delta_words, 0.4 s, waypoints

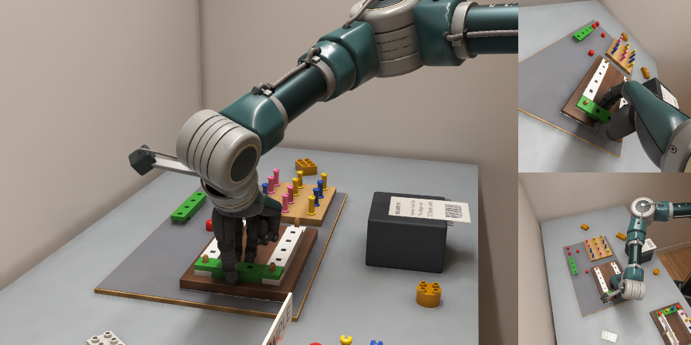R -29 402 785, 0 100 1, 27 -1 96, 33, tips 15 22 124, 24 70 126, 6 70 126, -10 41 58, -22 41 52. Base. Camera 443, 0 33 95, 100 0 0

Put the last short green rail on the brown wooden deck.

R right 1 up 9 open 2t500500500i500501500m500501500r500499506l500499506 B500500500
